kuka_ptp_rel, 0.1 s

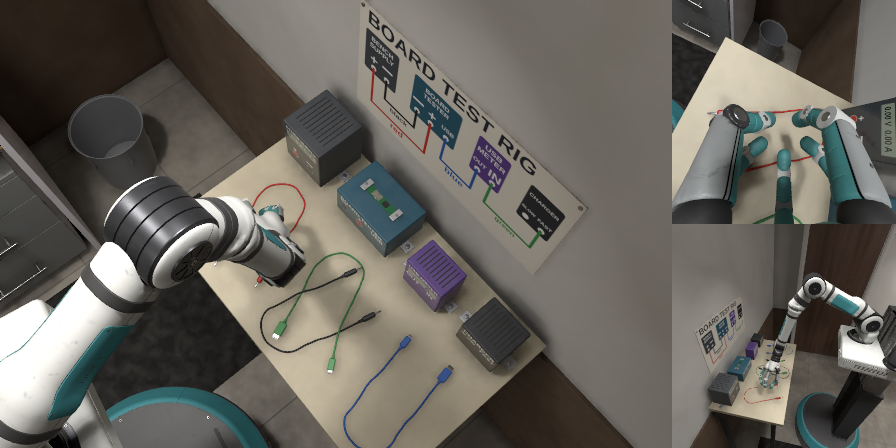R joints -14 58 108 -88 -39 130, 517 277 95, 5 66 -75, 93 -31 -20, 43, tips 0 -30 147, 28 -9 147, 17 24 147, -17 24 147, -28 -9 146. Torso joints 842. Base. Camera 385 -274 1369, 20 33 -92, 85 -53 -1

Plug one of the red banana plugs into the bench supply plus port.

PTP_REL {A1 0.04, A2 1.27, A3 -3.43, A4 -8.34, A5 -2.26, A6 3.01}
GRIP(42.6)
